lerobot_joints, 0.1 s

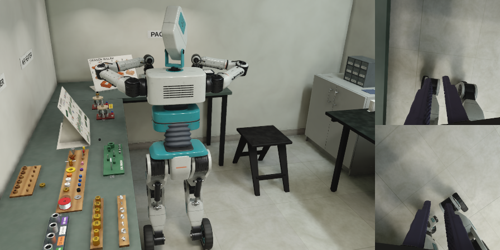R joints 98 51 -80 128 -76 100 -56, 333 -183 182, 0 0 -100, -71 -71 0, 26. L joints 97 38 -80 119 -78 100 -80, 361 124 182, 0 0 -100, 29 -96 0, 20. Torso joints 328. Base. Camera -1785 284 899, 90 -18 -39, -19 -98 1
{"right_j1.pos": 97.9, "right_j2.pos": 50.7, "right_j3.pos": -79.7, "right_j4.pos": 128.3, "right_j5.pos": -75.7, "right_j6.pos": 99.7, "right_j7.pos": -55.7, "right_grip.pos": 20, "left_j1.pos": 96.7, "left_j2.pos": 37.7, "left_j3.pos": -80.0, "left_j4.pos": 119.3, "left_j5.pos": -78.4, "left_j6.pos": 99.5, "left_j7.pos": -79.9, "left_grip.pos": 15, "t1.pos": 328.5, "forward.pos": 0.0, "left.pos": 0.0, "turn_left.pos": 0.0}

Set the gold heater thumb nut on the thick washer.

{"right_j1.pos": 97.9, "right_j2.pos": 50.4, "right_j3.pos": -79.7, "right_j4.pos": 128.1, "right_j5.pos": -75.7, "right_j6.pos": 99.7, "right_j7.pos": -55.7, "right_grip.pos": 20, "left_j1.pos": 96.7, "left_j2.pos": 37.8, "left_j3.pos": -80.0, "left_j4.pos": 119.2, "left_j5.pos": -78.4, "left_j6.pos": 99.5, "left_j7.pos": -80.1, "left_grip.pos": 16, "t1.pos": 328.5, "forward.pos": 9.3, "left.pos": 0.1, "turn_left.pos": 2.6}
